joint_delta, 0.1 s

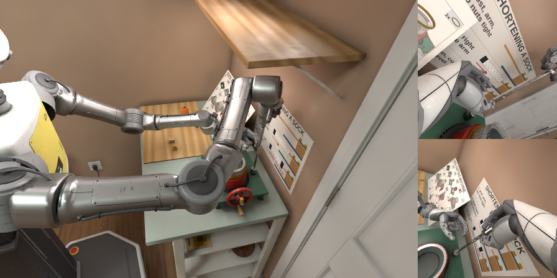R joints 81 34 -53 73 71 -66 14, 827 -54 353, 6 4 -100, 79 62 7, 16, tips 16 34 135, 25 66 136, 7 66 135, -11 43 71. L joints 44 18 -23 67 97 -26 31, 826 1 188, 7 -100 0, -100 -7 5, 30, tips 15 -28 134, 26 -74 136, 7 -74 135, -11 -43 71. Torso joints 736. Base. Camera 345 -651 898, 30 69 -66, 93 -37 4

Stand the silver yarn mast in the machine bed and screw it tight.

R498500502498502503497484t500507497i500498500m500497499r500500499 L500500500500500500499500t500500500i500500500m500499501r500500500 B500500500
